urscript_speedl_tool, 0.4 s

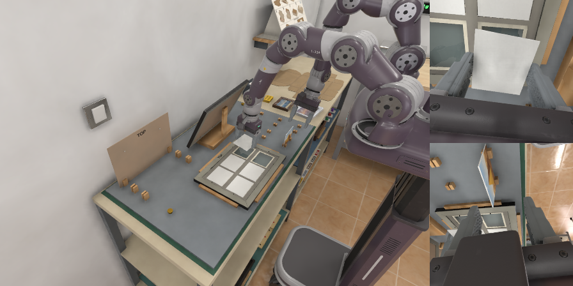R 377 618 940, -25 95 -17, 81 11 -57, 62. L 142 677 879, -5 100 5, -75 -7 65, 75. Base. Camera 758, 0 62 79, 100 0 0

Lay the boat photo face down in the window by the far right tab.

speedl(in_tool([-0.001, 0.001, 0.000, 0.00, 0.00, 0.00]), a=5) # right
rq_move(87) # right
speedl(in_tool([0.008, 0.007, 0.048, 0.15, 0.01, -0.20]), a=5) # left
rq_move(56) # left
set_base([0.000, 0.000, 0.000])
